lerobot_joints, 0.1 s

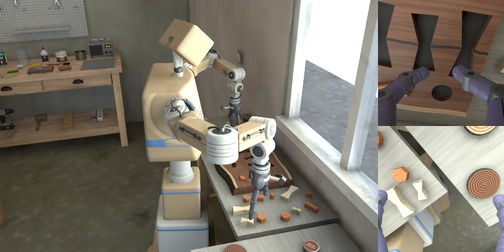R joints 114 67 -114 123 -83 6 -95, 301 -401 168, 0 0 -100, -50 -87 0, 126, tips 0 -74 146, 0 74 147. L joints 94 65 -110 117 -73 -7 74, 304 395 83, 1 0 -100, -39 92 0, 28, tips 0 22 146, 0 -22 146. Torso joints 596. Base. Camera 81 -1409 996, -2 89 -45, 100 0 -4
{"right_j1.pos": 114.1, "right_j2.pos": 67.1, "right_j3.pos": -114.3, "right_j4.pos": 123.2, "right_j5.pos": -83.1, "right_j6.pos": 6.2, "right_j7.pos": -95.5, "right_grip.pos": 100, "right_thumb_x.pos": 0.0, "right_thumb_y.pos": -74.5, "right_thumb_z.pos": 146.1, "right_index_x.pos": 0.0, "right_index_y.pos": 73.8, "right_index_z.pos": 146.7, "left_j1.pos": 93.5, "left_j2.pos": 65.4, "left_j3.pos": -110.3, "left_j4.pos": 117.1, "left_j5.pos": -73.3, "left_j6.pos": -7.1, "left_j7.pos": 73.7, "left_grip.pos": 22, "left_thumb_x.pos": 0.0, "left_thumb_y.pos": 22.4, "left_thumb_z.pos": 146.4, "left_index_x.pos": 0.0, "left_index_y.pos": -22.3, "left_index_z.pos": 146.3, "t1.pos": 596.5, "forward.pos": 0.0, "left.pos": 0.0, "turn_left.pos": 0.0}

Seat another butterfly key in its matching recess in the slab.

{"right_j1.pos": 114.2, "right_j2.pos": 67.1, "right_j3.pos": -114.3, "right_j4.pos": 123.2, "right_j5.pos": -83.1, "right_j6.pos": 6.1, "right_j7.pos": -95.5, "right_grip.pos": 100, "right_thumb_x.pos": 0.0, "right_thumb_y.pos": -74.4, "right_thumb_z.pos": 146.1, "right_index_x.pos": 0.0, "right_index_y.pos": 73.6, "right_index_z.pos": 146.8, "left_j1.pos": 93.3, "left_j2.pos": 74.3, "left_j3.pos": -110.3, "left_j4.pos": 121.9, "left_j5.pos": -74.4, "left_j6.pos": -8.5, "left_j7.pos": 78.5, "left_grip.pos": 23, "left_thumb_x.pos": 0.0, "left_thumb_y.pos": 22.2, "left_thumb_z.pos": 146.1, "left_index_x.pos": 0.0, "left_index_y.pos": -22.2, "left_index_z.pos": 146.7, "t1.pos": 596.4, "forward.pos": 0.0, "left.pos": 0.0, "turn_left.pos": 0.0}
